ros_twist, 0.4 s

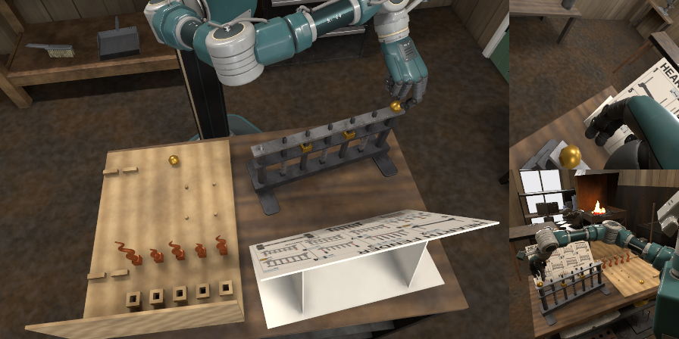R 627 55 232, 0 0 -100, 97 -25 0, 40, tips 15 19 124, 24 74 125, 6 74 126, -10 41 65, -21 39 59. Base. Camera 799 -569 823, -39 36 -85, 72 70 -4

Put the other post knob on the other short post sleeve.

twist: {linear: {x: -0.122, y: -0.156, z: 0.015}, angular: {x: -0.04, y: -0.05, z: 0.65}}
gripper: {position: 0.040}
thumb: {thumb_x: 0.000, thumb_y: 0.000, thumb_z: 0.000}
index: {index_x: 0.000, index_y: 0.000, index_z: 0.000}
middle: {middle_x: 0.000, middle_y: 0.000, middle_z: 0.000}
ring: {ring_x: 0.000, ring_y: -0.002, ring_z: 0.001}
little: {little_x: 0.000, little_y: 0.000, little_z: 0.000}
cmd_vel: {linear: {x: 0.000, y: 0.000}, angular: {z: 0.000}}
